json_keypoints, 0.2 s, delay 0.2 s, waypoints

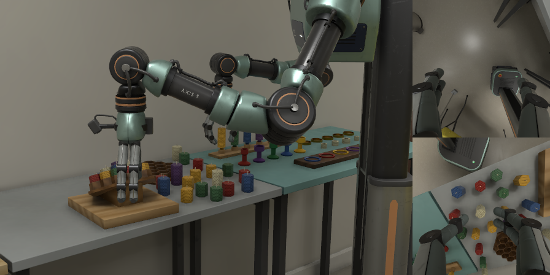R 314 -332 175, 0 0 -100, 91 41 0, 44, tips 0 -31 146, 12 30 147, -12 30 147. L 497 410 248, 0 0 -100, 0 -100 0, 126, tips 0 75 145, 12 -74 147, -12 -74 147. Base. Camera 330 1598 608, 2 -98 -22, -100 -2 1
{"right": {"points": [313.2, -332.5, 294.9, 284.4, -345.1, 174.8, 342.7, -319.0, 175.0], "thumb": [0.0, -31.5, 145.7], "index": [11.5, 29.6, 146.7], "middle": [-11.5, 29.5, 146.7]}, "left": {"points": [497.0, 410.5, 368.3, 496.7, 337.3, 248.4, 496.7, 483.4, 248.3], "thumb": [0.0, 75.1, 145.4], "index": [11.5, -74.1, 146.5], "middle": [-11.5, -74.1, 146.5]}, "base": [0.0, 0.0, 0.000]}

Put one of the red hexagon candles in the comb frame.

{"right": {"points": [290.1, -361.1, 264.8, 260.0, -371.6, 144.8, 320.5, -350.1, 144.9], "thumb": [0.0, -31.7, 145.7], "index": [11.5, 29.9, 146.8], "middle": [-11.5, 29.9, 146.8]}, "left": {"points": [496.5, 410.8, 368.5, 496.3, 337.6, 248.5, 496.3, 483.7, 248.4]}}
